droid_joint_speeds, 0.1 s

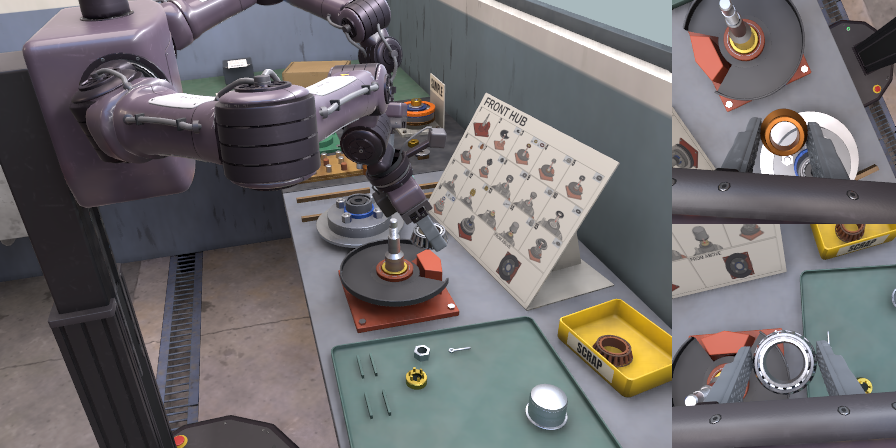R joints 105 58 -109 122 -68 -23 -27, 493 -217 194, 48 -2 -88, -4 -100 0, 60. L joints 107 26 -110 93 -64 31 39, 466 38 210, -18 -29 -94, -85 53 0, 42. Torso joints 817. Base. Camera 199 -1010 705, 15 85 -50, 98 -21 -7

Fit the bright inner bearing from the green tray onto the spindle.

[-0.08, -0.74, 0.13, 0.06, -0.32, -0.08, 0.88, 0.56, 0.00, 0.00, 0.00, 0.00, 0.00, 0.00, 0.00, 0.69, 0.001, 0.000, 0.000, 0.00]
